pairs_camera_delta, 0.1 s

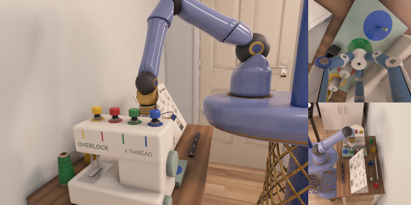R -9 177 689, 6 96 25, -26 26 -93, 27, tips 0 -22 146, 19 10 146, -18 10 146. Base. Camera 414, -4 -97 -23

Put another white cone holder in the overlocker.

position x=+0 y=+5 z=+1 rotation rx=+0.0 ry=+0.0 rz=+0.1 grip=-15 thumb thumb_x=+0 thumb_y=+11 thumb_z=-4 index index_x=-12 index_y=-9 index_z=-7 middle middle_x=+11 middle_y=-8 middle_z=-6
